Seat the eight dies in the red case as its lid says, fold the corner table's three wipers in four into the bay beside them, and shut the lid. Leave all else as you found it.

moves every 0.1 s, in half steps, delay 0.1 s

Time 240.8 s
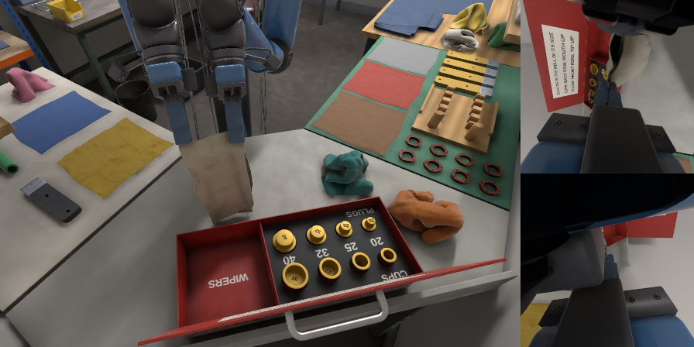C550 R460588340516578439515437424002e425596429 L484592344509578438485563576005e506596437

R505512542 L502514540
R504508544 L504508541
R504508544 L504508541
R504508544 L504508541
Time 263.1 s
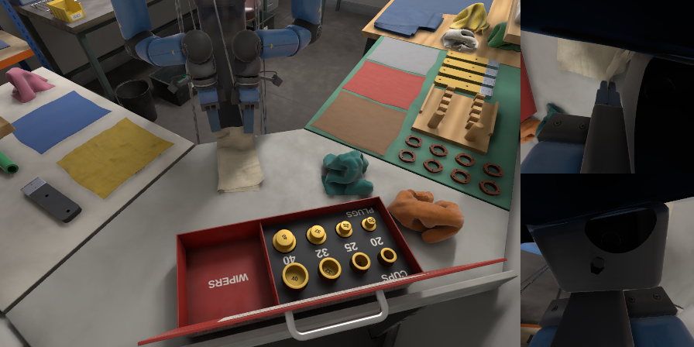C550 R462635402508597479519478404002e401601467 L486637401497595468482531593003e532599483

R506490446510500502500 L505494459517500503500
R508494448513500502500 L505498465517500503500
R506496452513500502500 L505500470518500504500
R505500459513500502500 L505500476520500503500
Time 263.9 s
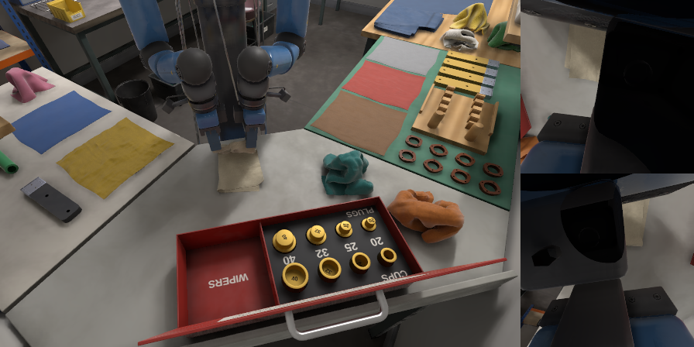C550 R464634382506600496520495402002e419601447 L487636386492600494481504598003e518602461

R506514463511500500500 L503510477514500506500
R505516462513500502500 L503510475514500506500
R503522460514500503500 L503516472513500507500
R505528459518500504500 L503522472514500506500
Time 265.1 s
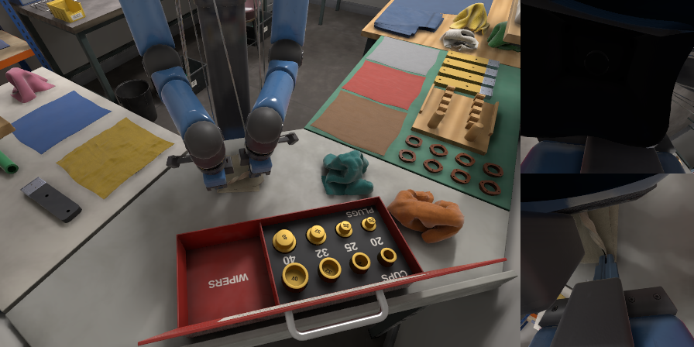C550 R466649362499597525519525405002e431591419 L489649372486596524481474595003e513597436

hold
hold
R500498497501500501510 L500500497500500500510
R500496497500500500522 L501498496500500500521
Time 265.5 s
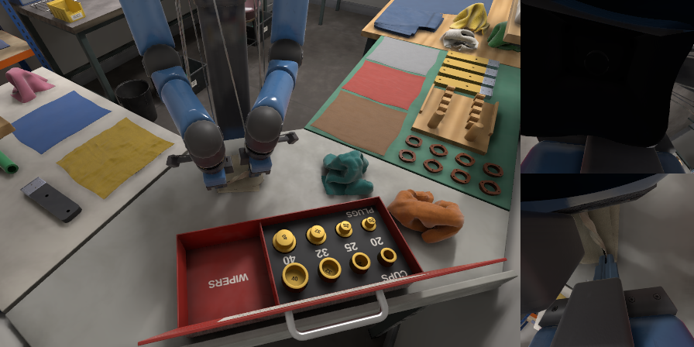C550 R466649362499597526519525405002e431591419 L489649372486596524481474595003e513597436

R501496496500500500500 L501496493
R500494494500500500522 L502492487500500500531
R503490489 L504490479497500500500
R503486486 L506488472496500501511
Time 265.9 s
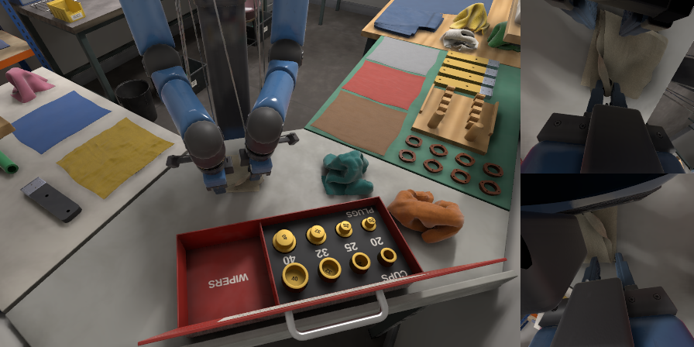C550 R466648361499597526519526405034e431591418 L489648370486596524481474595024e513596434

R504482482499500499500 L506482466496500501500
R504476479494500497500 L509476463496500501500
R504470482494500497500 L507470468493500501500
R502466487494500497466 L505464473490500501464
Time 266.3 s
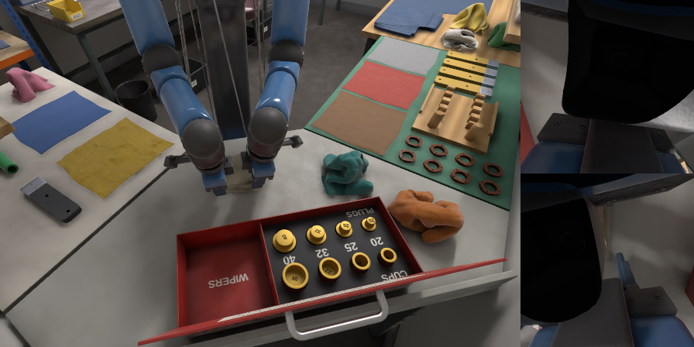C550 R467644357500597524519524405034e432589415 L491644363486597521481477595035e513594429

R500472497493500499500 L502472490489500500500
R500484506490500498500 L500484506490500498500
R500486514486500497500 L498486516489500494500
R498484518483500497500 L497482520486500491500
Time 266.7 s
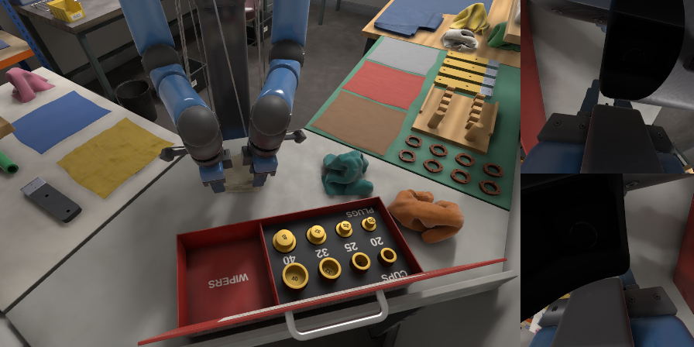C550 R467639356501598518519518404033e432590417 L491639360485598513481484597023e513595430

R497484523480500497500 L495482524483500491500
R497484525477500497500 L495484527482500493500
R495490538477500497500 L495492538482500493500
R494500551480500497500 L495502552482500493500
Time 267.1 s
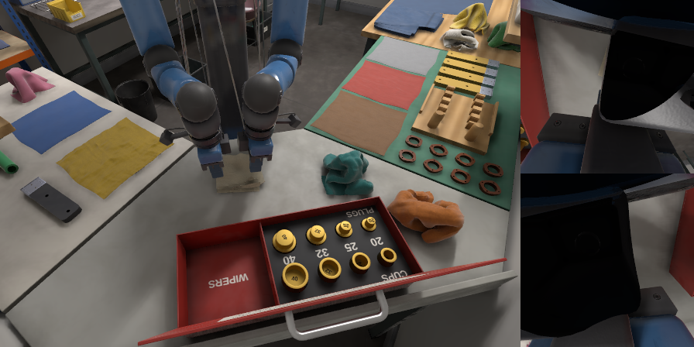C550 R467635361504600503520502402000e428595427 L491635365491600501480498598000e513598439

R494512559483500497500 L494510562483500494500
R494518562487500498500 L494516562486500497500
R494516551490500498500 L495516549490500498500
R497512534 L498512533
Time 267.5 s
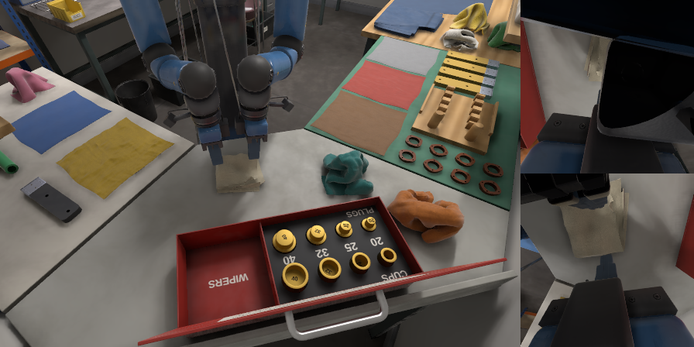C550 R466637373505599490520489403000e421600444 L490637377496599488480511597000e516601457

R498506516499500499500 L498508516499500499500
hold
hold
hold
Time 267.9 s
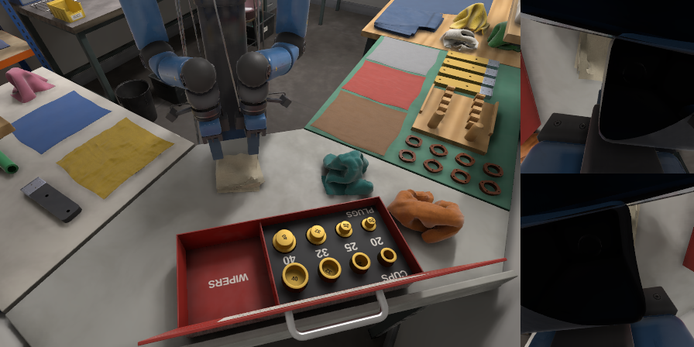C550 R465638378506599487519486403000e417601449 L489638382497599485481514597000e518602463

R500500500
hold
hold
R501514504503500500500 L501514501503500500500
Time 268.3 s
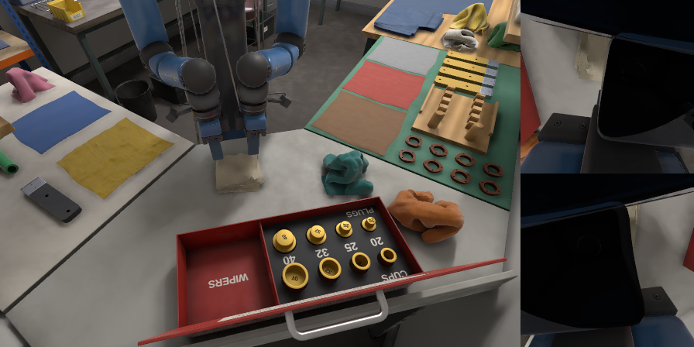C550 R465638378506599487519486403000e418601449 L489638382496599485481514597000e518602463

R500530508506500500500 L500530503507500501500
R500542511508500500500 L499542504510500502500
R501546513511500500500 L499546504511500500500
R500540511508500500500 L500540503
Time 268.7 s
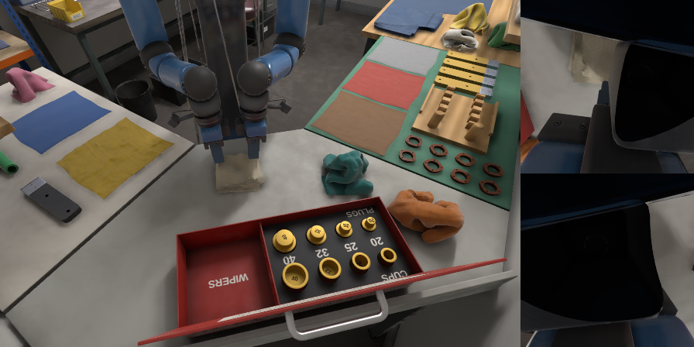C550 R465644379506599491519490402000e417601449 L489644382496599490481509598000e518602462

R500528506506500500500 L501528501503500500500
R500520503 L501520501
R500516503 L500516503
R497510511 L498508513
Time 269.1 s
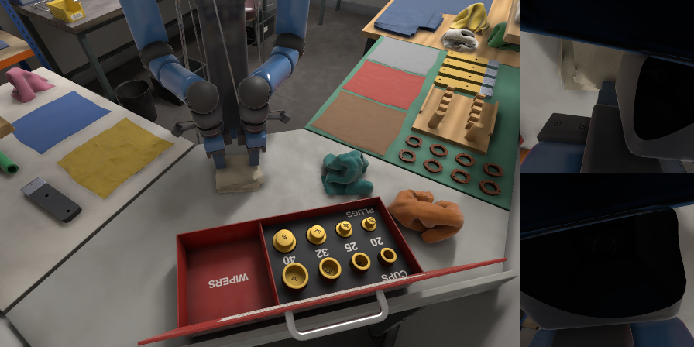C550 R465651381506600496519495402000e417601449 L489651383496600494481505598000e518602461

R496504521 L497502525
R497500531 L495502535
R497500537 L494502540
R494502540 L495502541
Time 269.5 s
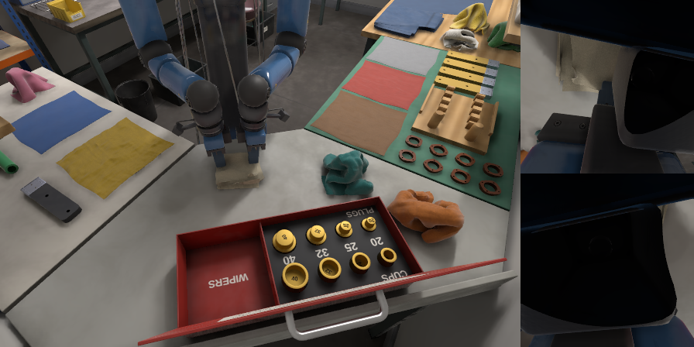C550 R465652385506600496519495402000e415602452 L489652387496600493481506598000e519602465

R494502537 L495502541
R494500537 L494502542
R495502538 L494502542
R495502538 L494502542
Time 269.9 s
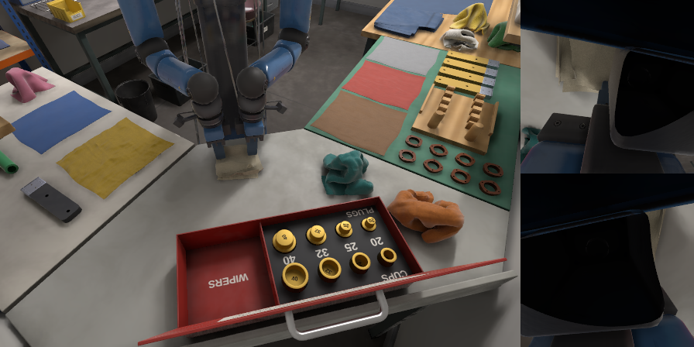C550 R464652393506600496519495402000e411602458 L487652396496600493481506598000e522602472

R495500538 L494502542
R494502537 L494502542
R494502537 L495502541
R495502532 L497502537
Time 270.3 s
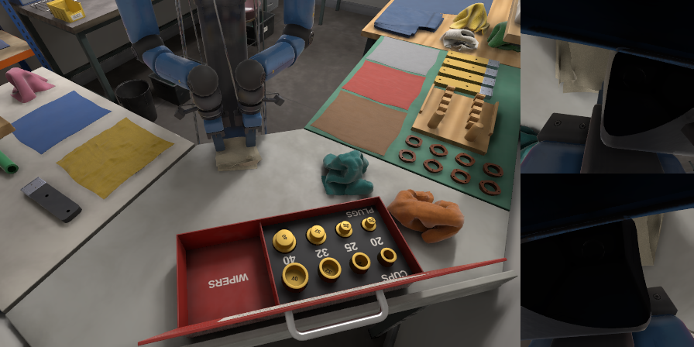C550 R463652401506600496519495402000e406602463 L486652405496600493481506598000e527601479

R497500525500500500520 L497500531501500501520
R497488514496500499500 L497490517499500501500
R499478504493498496540 L499478507494500500540
R500476503493500496540 L499474504492500500540
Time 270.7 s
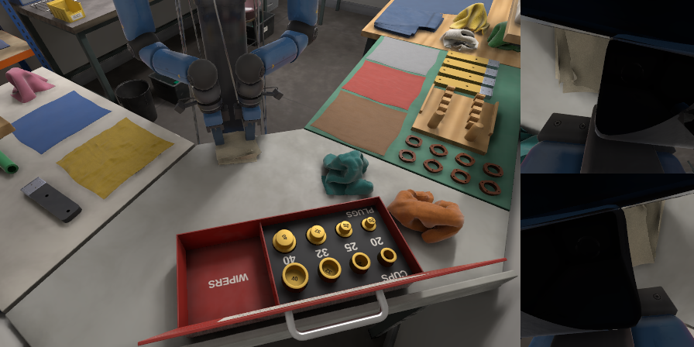C550 R462651407507600494519493402000e402601467 L486651411496600493481506598000e530600483

R500478506490500496540 L499478507489500500540
R501484510489500497540 L498486510489500500540
R500494514490500498537 L500494511490500498539
R498498513490500498500 L500498514489500497500
